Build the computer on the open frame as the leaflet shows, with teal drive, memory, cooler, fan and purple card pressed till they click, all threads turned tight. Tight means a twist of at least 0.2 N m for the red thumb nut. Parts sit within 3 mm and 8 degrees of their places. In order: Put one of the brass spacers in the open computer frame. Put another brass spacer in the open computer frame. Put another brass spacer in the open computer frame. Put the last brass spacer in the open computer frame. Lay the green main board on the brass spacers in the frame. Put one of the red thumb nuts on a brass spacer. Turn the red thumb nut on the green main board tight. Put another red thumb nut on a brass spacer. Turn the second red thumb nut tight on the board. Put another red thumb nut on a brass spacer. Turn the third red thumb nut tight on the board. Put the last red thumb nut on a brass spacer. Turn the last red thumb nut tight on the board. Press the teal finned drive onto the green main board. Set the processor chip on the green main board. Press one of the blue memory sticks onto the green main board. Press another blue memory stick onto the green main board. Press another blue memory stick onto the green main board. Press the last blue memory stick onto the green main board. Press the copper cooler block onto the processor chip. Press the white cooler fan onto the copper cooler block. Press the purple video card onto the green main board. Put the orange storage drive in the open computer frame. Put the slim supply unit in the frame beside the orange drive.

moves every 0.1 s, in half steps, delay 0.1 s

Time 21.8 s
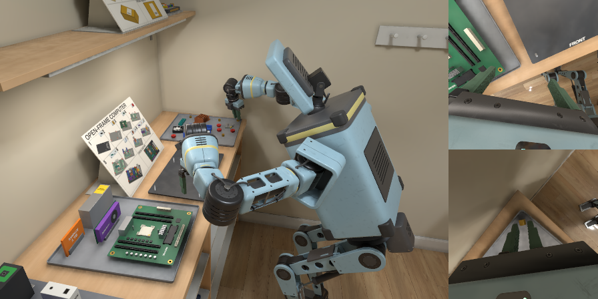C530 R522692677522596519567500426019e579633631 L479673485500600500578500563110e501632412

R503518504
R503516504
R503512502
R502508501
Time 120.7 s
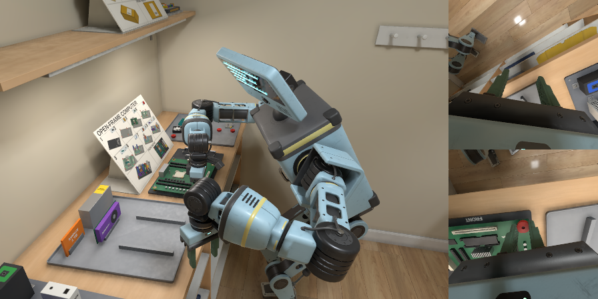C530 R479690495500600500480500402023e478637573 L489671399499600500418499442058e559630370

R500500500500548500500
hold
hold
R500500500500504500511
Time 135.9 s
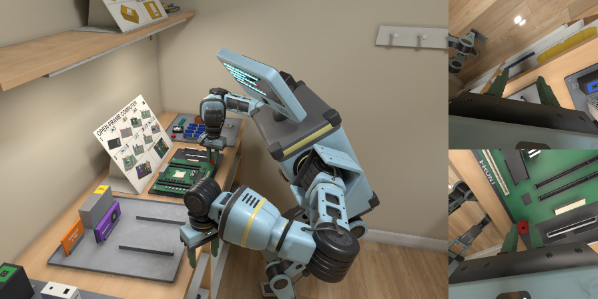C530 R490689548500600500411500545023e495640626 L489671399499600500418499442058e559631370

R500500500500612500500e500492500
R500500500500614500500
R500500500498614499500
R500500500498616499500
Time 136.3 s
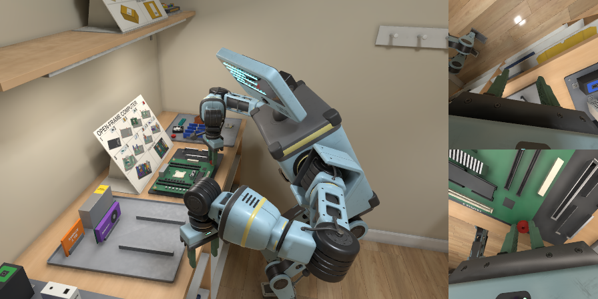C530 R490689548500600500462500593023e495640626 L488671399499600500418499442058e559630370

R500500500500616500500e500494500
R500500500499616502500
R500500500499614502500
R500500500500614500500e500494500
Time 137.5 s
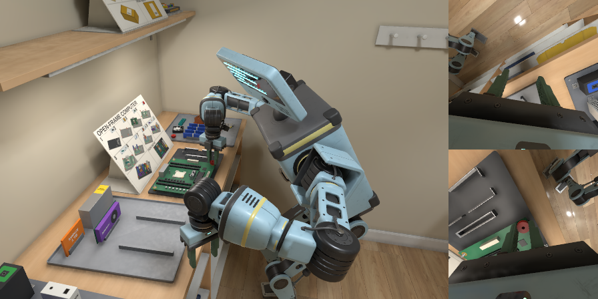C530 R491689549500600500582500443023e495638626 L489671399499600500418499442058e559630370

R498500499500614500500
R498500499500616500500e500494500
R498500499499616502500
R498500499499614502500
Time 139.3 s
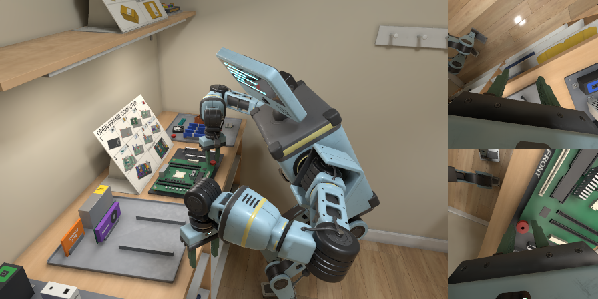C530 R490689548500600500412500453034e495636626 L489671399499600500418499442058e559630370

R502500501500456500500e502494501
R500500500500412500500
R500500500500390500500
R500502500500386500500
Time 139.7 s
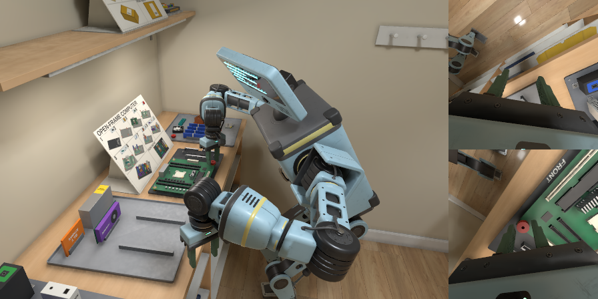C530 R490689548500600500432500427034e495636626 L489671399499600500418499442058e559630370

R500500500500386500500e499502502 L500500500
R500500500500384500500
R500500500500384500500
R500498500500384500500e501500503
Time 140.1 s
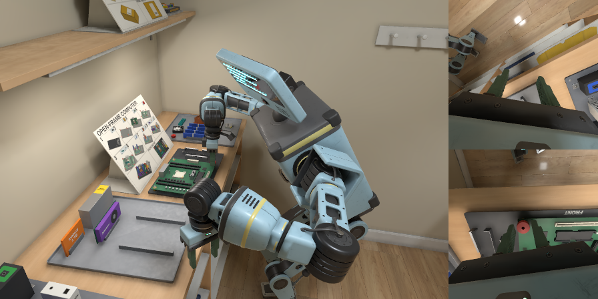C530 R490689548500600500510500400034e495637626 L489672399499600500418499442058e559631370

R500500500500384500500
R500500500499386502500
R500502500500384500500e500502500
R499500502502384501500
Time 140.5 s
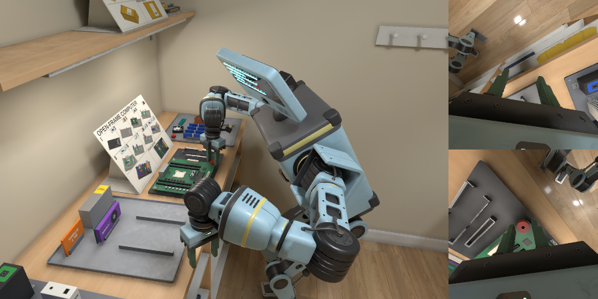C530 R491689548500600500582500442034e495638626 L489672399499600500418499442058e559630370

R500500500500384500500
R502500501500386500500e501500498
R500500500500386500500
R500500500500384500500
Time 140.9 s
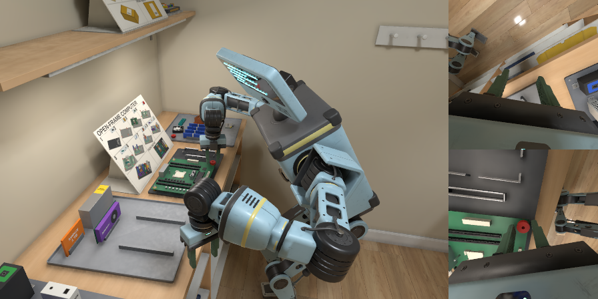C530 R490689549500600500594500534034e495638626 L489671399499600500418499442058e559630370

R500500500500384500500
R500500500500384500500e500500500
R500500500500386500500
R500500500500386500500
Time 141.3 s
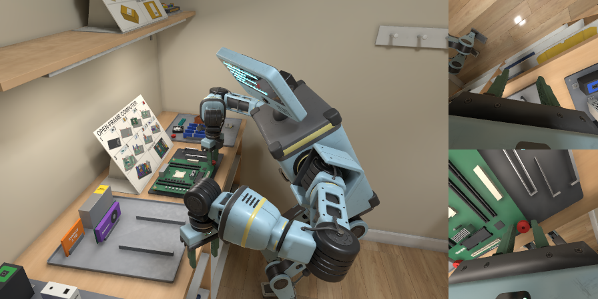C530 R490689549500600500546500589034e495639626 L489672399499600500418499442058e559630370

R500500500502384501500e499502502
R500500500502384501500
R500500500501384498500
R500500500501386498500e500500500
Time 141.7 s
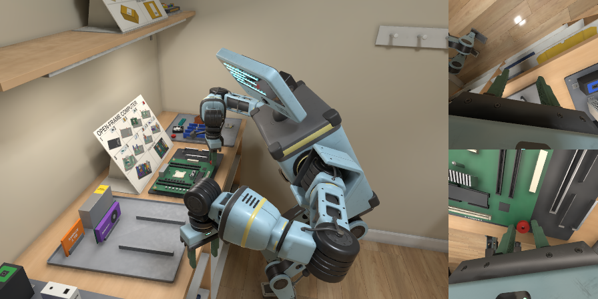C530 R491689548500600500453500588034e495641626 L489672399499600500418499442058e559631370

R500500500500386500466
R500500500500418500500
R500502500500464500500
hold
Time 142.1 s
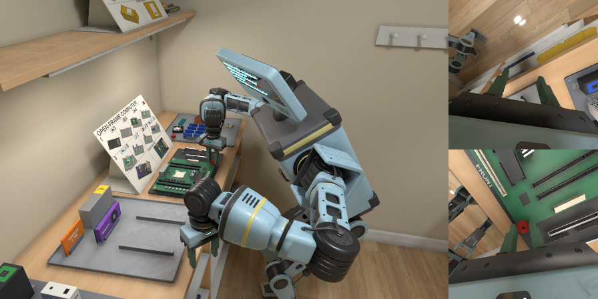C530 R490689548500600500409500541024e495641626 L489672399499600500418499442058e559630370

R500502500500502500500
R500502500500536500500
R499502502500582500500e501492498
R499502502500608500500
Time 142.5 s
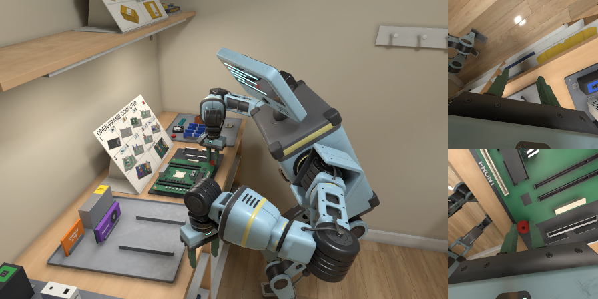C530 R490689548500600500411500547024e495641626 L489672399499600500418499442058e559630370

R500502500500616500500
R500502500500618500500
R500502500500616500500e499494497
R500502500500616500500
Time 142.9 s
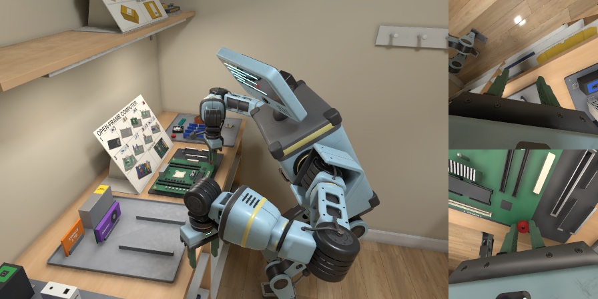C530 R490689548500600500474500597024e495640626 L489672399499600500418499442058e559630370

R500502500500616500500
R500502500500616500500
R500502500500616500500e500494500
R500502500500616500500
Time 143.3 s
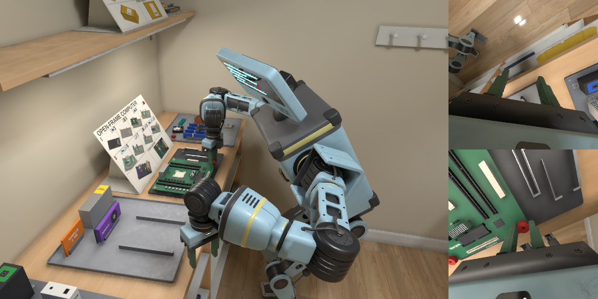C530 R490689549500600500556500583024e495640626 L489672399499600500418499442058e559630370

R500502500500616500500
R500502500500616500500e500496500
R500502500500616500500
R500502500500616500500
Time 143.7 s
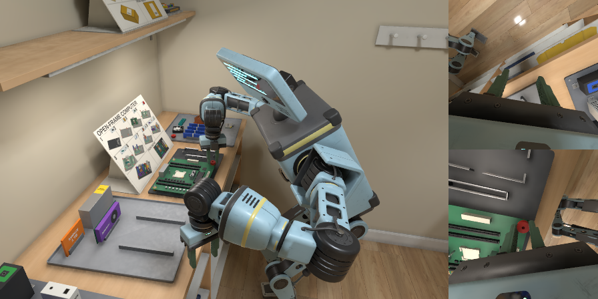C530 R491689549500600500599500512024e495639626 L489672399499600500418499442058e559630370

R500502500500616500500e501496503
R500502500499616502500
R498502499499616502500
R498502499500614500500e499496497
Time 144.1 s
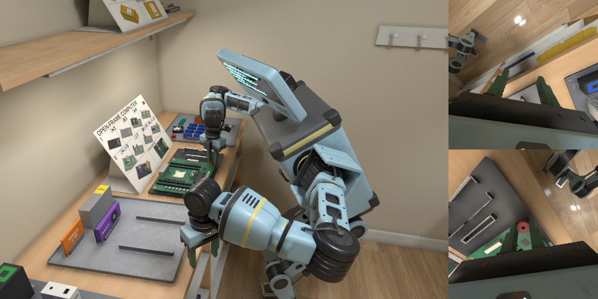C530 R491689549500600500574500433024e495638626 L489672399499600500418499442058e559631370

R498502499500614500500
R498502499500616500500
R498502499500616500500e499496497
R498502499500616500500
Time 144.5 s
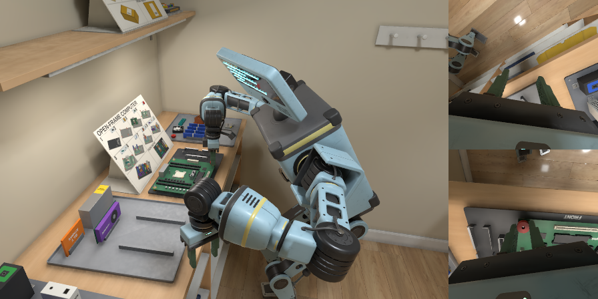C530 R491689549500600500498500400024e495637626 L489671399499600500418499442058e559630370

R498502499500616500500
R498502499499616502500e500496500
R498500499499590502500
R498500499500544500500
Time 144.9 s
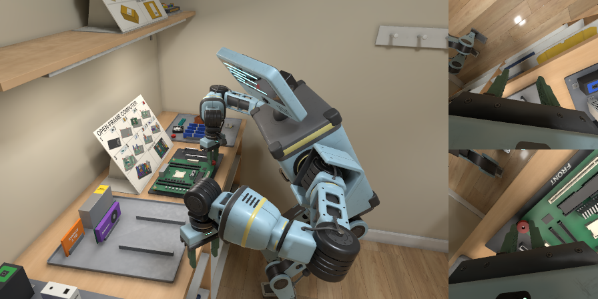C530 R491689548500600500423500436024e495636626 L489672399499600500418499442058e559630370

hold
hold
hold
R500500500500500500510
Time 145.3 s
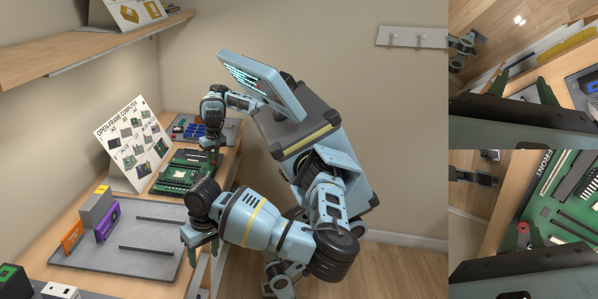C530 R491689548500600500412500452024e495636626 L489671399499600500418499442058e559631370

hold
hold
hold
R500500500500474500500
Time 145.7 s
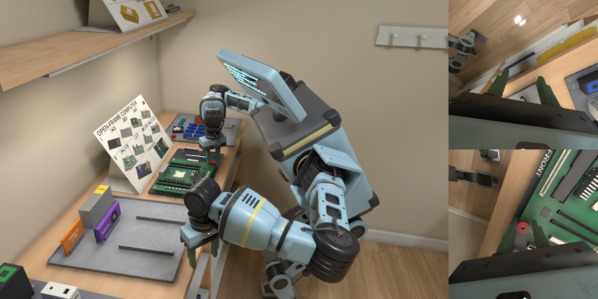C530 R491689548500600500412500453034e495636626 L489672399499600500418499442058e559631370

R500500500500428500500
R500500500500396500500e501500503
R500500500500386500500
R500500500500386500500
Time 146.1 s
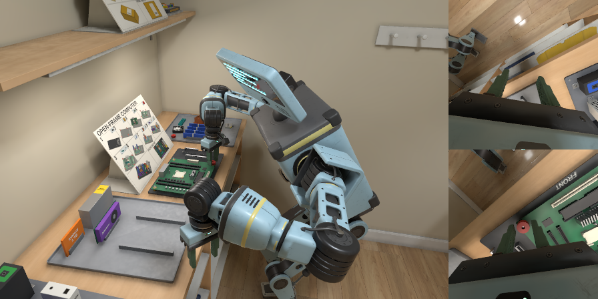C530 R491689548500600500450500413034e495637626 L489671399499600500418499442058e559631370

R500502500500384500500e500504500
R500500500500384500500
R500500500500384500500
R500500500500384500500e500502500
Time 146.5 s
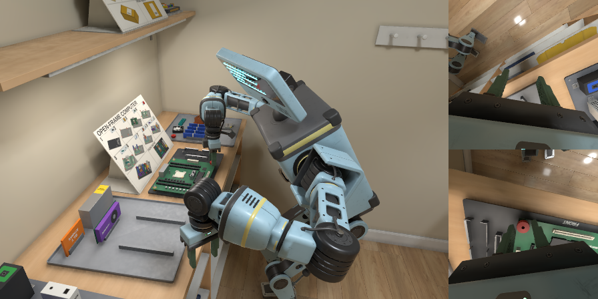C530 R491689548500600500533500406034e495637626 L489672399499600500418499442058e559630370

R500500500500386500500
R500500500500386500500
R500500500500384500500e500502500
R500500500500384500500
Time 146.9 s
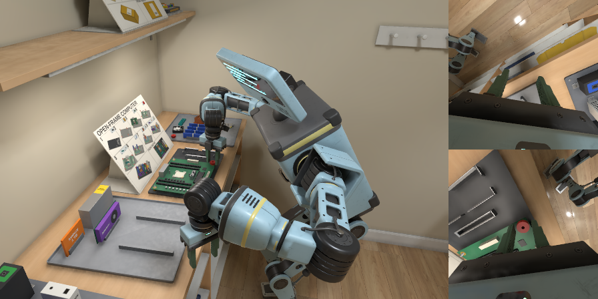C530 R491689548500600500596500473034e495638626 L489672399499600500418499442058e559630370

R500500500500384500500
R499500502500384500500e501500498
R499500502500386500500
R500500500500384500500
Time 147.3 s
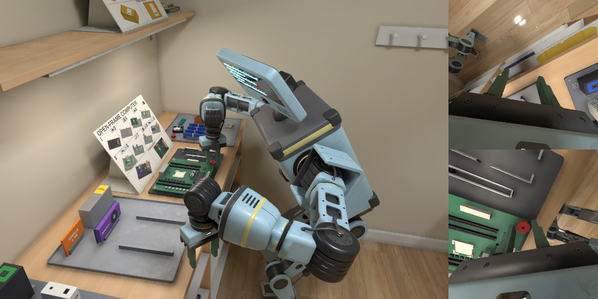C530 R490689549500600500584500555034e495639626 L489671399499600500418499442058e559630370

R500500500500384500500e500504500
R500500500500384500500
R500500500500386500500e500500500
R500500500502384501500
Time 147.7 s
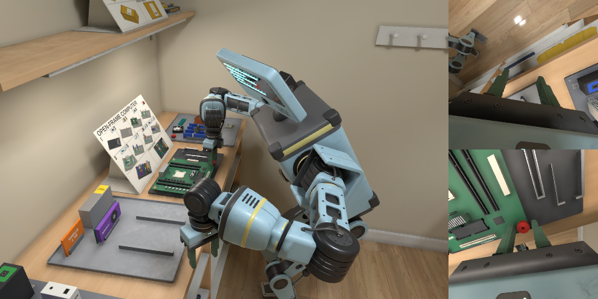C530 R490689549500600500513500599034e495640626 L489672399499600500418499442058e559631370

R500500500502384501500
R500500500501384498500e499500497
R500500500501386498500
R500500500500386500500
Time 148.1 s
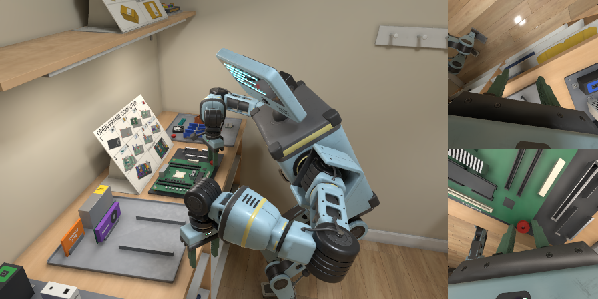C530 R490689549500600500442500582034e495640626 L489671399499600500418499442058e559631370

R500502500500402500466e500502500
R500500500500446500500
hold
hold
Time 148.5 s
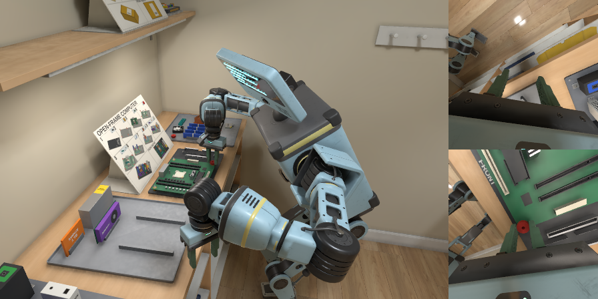C530 R491689548500600500408500538024e495640626 L489672399499600500418499442058e559630370

R500500500500518500500
R500500500500562500500
R500500500500598500500
R500500500500612500500e501494503
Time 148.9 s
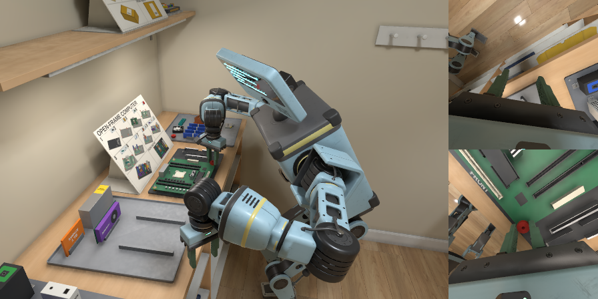C530 R491689548500600500423500564024e495641626 L489672399499600500418499442058e559630370

R500500500500616500500
R500500500500616500500
R500500500500616500500e500496500
R500500500500616500500
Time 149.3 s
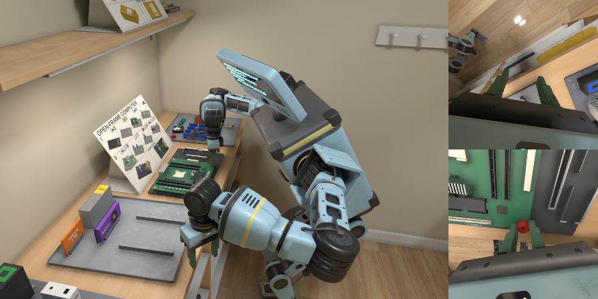C530 R491689549500600500508500600024e495640626 L489672399499600500418499442058e559631370

R500500500500616500500
R500500500500614500500e500496500
R500500500500614500500
R500500500500616500500
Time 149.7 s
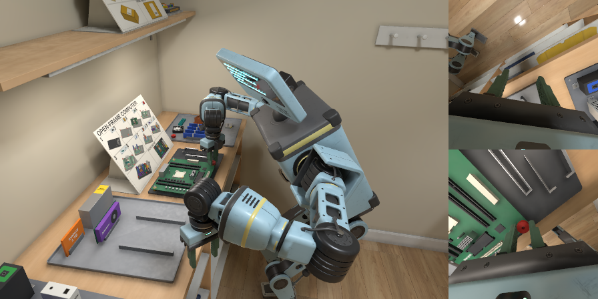C530 R491689549500600500573500568024e495639626 L489672399499600500418499442058e559631370

R500500500500616500500e500496500
R500500500500616500500
R500500500500616500500
R500500500500616500500e501490498
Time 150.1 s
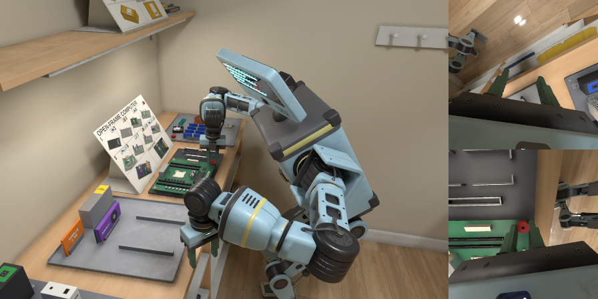C530 R491689549500600500598500478024e495639626 L489672399499600500418499442058e559631370

R500500500500616500500
R500500500500616500500
R500500500500616500500
R500500500500616500500e499494497
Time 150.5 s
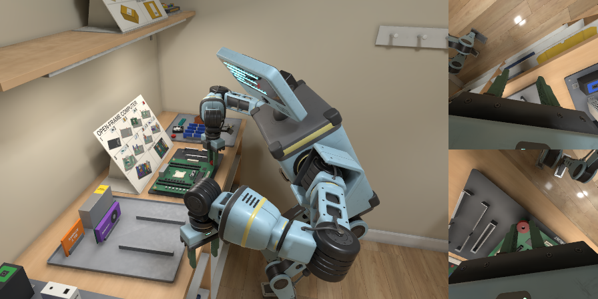C530 R491689549500600500556500417024e495638626 L489672399499600500418499442058e559630370

R500500500500616500500
R500500500500616500500
R500500500500614500500
R498500499500616500500e500492500
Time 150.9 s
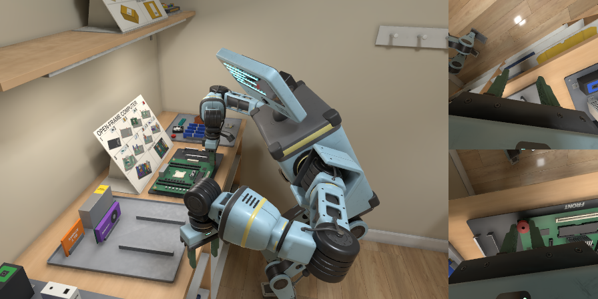C530 R491689549500600500474500403024e495637626 L489672399499600500418499442058e559631370

R498500499500616500500
R500500500500604500500
R500500500500562500500
R500500500500522500500
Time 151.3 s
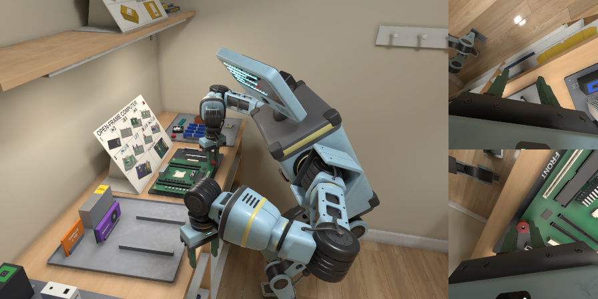C530 R491689549500600500414500449024e495637626 L489672399499600500418499442058e559630370

hold
hold
R500500500500500500510
hold
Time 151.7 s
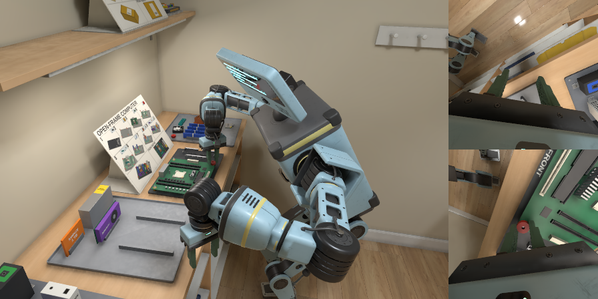C530 R491689549500600500412500453024e495637626 L489672399499600500418499442058e559630370

hold
hold
R500500500500488500500
R500500500500448500500
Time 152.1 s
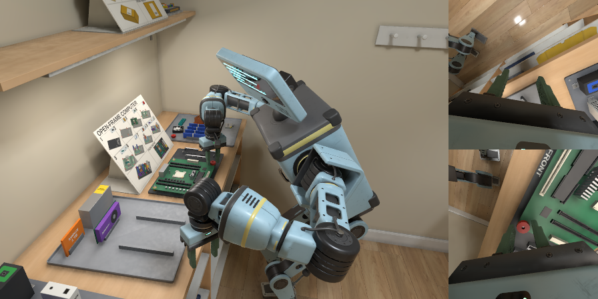C530 R491689549500600500412500452034e495637626 L489672399499600500418499442058e559630370

R500500500500410500500e500498500
R500500500500392500500
R500498500500388500500
R500500500500388500500e500502500
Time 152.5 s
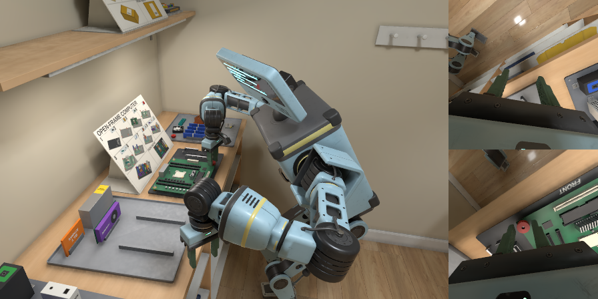C530 R491689549500600500470500405034e495637626 L489672399499600500418499442058e559630370

R500500500500388500500
R500500500500388500500
R500500500500388500500e499502497
R500500500500388500500
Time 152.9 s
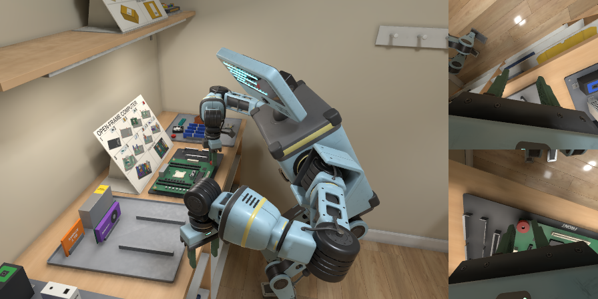C530 R491689549500600500550500414034e495638626 L489672399499600500418499442058e559630370

R500500500500388500500
R500500500500388500500e500500500
R500500500500386500500
R500500500500386500500
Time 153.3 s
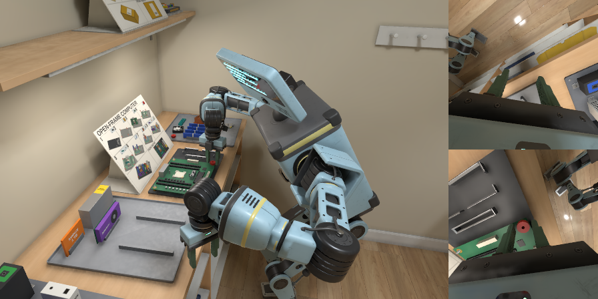C530 R490689548500600500598500479034e495638626 L489672399499600500418499442058e559630370

R500500500500388500500e501502503
R500500500500388500500
R500500500500388500500
R500500500500388500500e501502503
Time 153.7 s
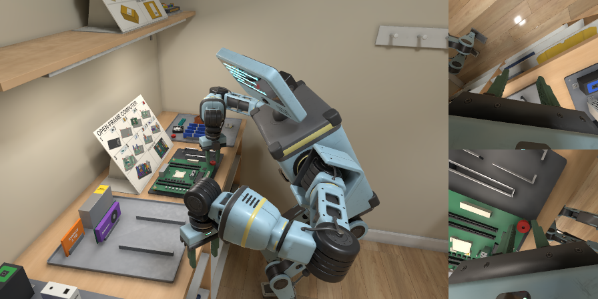C530 R491689548500600500587500550034e495639626 L489671399499600500418499442058e559630370

R500500500500388500500
R500500500500388500500
R500500500502388501500e499500502
R500500500502388501500
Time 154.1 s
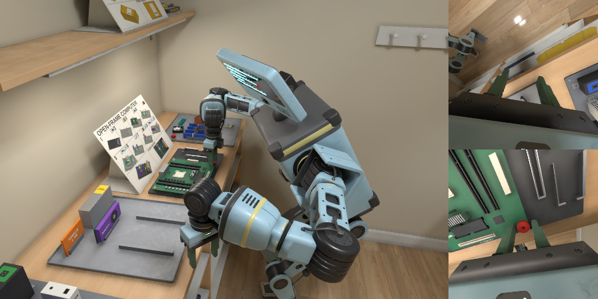C530 R490689549500600500511500599034e495640626 L489672399499600500418499442058e559631370

R500500500501388498500
R500500500501388498500e500502500
R500502500500388500500
R500500500500386500500
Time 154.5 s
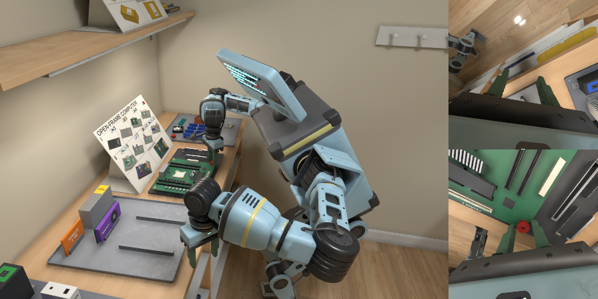C530 R490689548500600500442500582034e495640626 L488671399499600500418499442058e559631370

R500500500500398500466e500500500
R500500500500438500500
hold
hold
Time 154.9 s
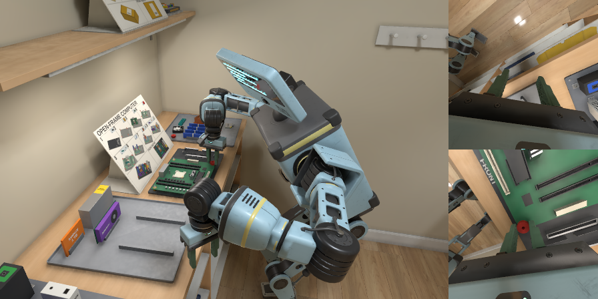C530 R490689548500600500407500536024e495640626 L489672399499600500418499442058e559631370

R499500502500512500500
R499500502500552500500
R499500502500592500500
R500500500500612500500e499496497
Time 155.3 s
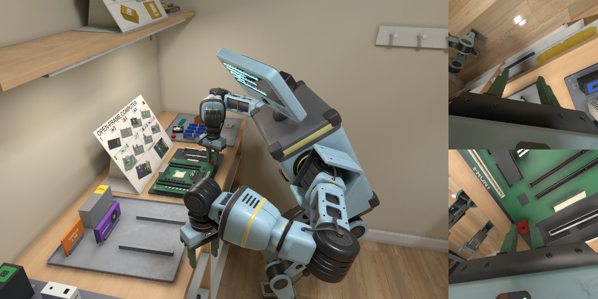C530 R490689548500600500418500558024e495641626 L489672399499600500418499442058e559630370

R500500500500616500500
R500500500500616500500
R500500500500616500500e500492500
R500500500500614500500
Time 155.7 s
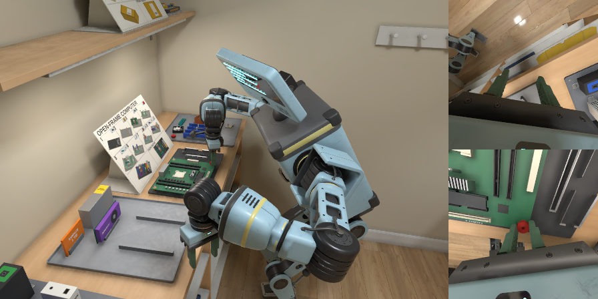C530 R490689549500600500501500600024e495640626 L489672399499600500418499442058e559630370

R500500500500614500500
R500500500500614500500
R500500500500616500500e500494500
R500500500500616500500
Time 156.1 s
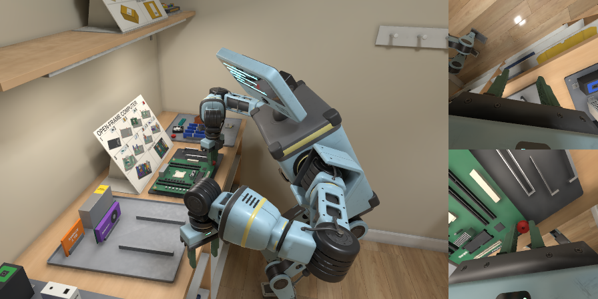C530 R490689549500600500576500566024e495639626 L489672399499600500418499442058e559630370

R500500500500616500500
R501500498500614500500e499498502
R501500498500614500500
R501500498499614502500
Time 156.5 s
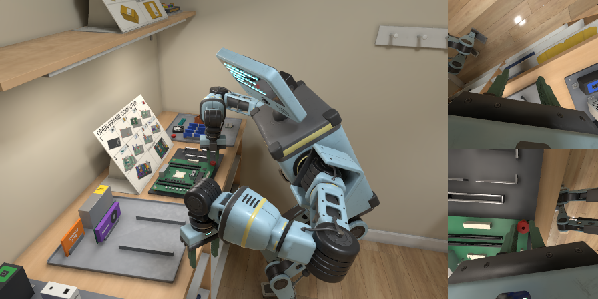C530 R491689549500600500599500486024e495639626 L489672399499600500418499442058e559631370

R498500499499614502500e501494498
R498500499499616502500
R498500499499616502500
R498500499500616500500e500494500
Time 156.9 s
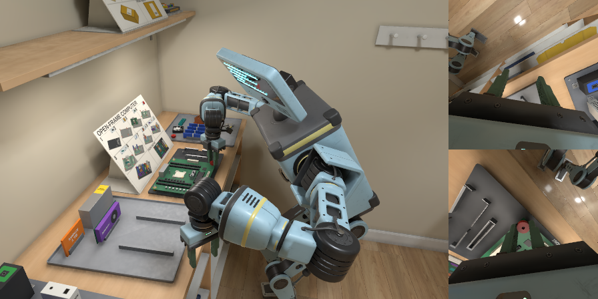C530 R491689549500600500563500423024e495638626 L489671399499600500418499442058e559630370

R498500499500614500500
R500500500500614500500
R500500500500616500500e500494500
R501500498500610500500
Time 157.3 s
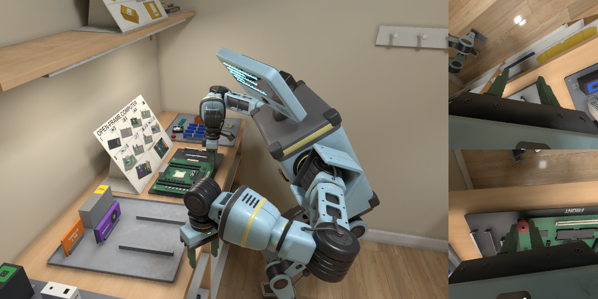C530 R490689549500600500485500401023e495638626 L489672399499600500418499442058e559630370

R501500498500570500500
R501500498500530500500
hold
hold
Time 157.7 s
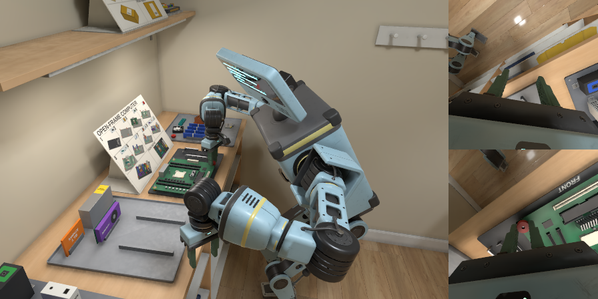C530 R490689549500600500447500415023e495637626 L489672399499600500418499442058e559630370

R500500500500504500511
hold
hold
hold
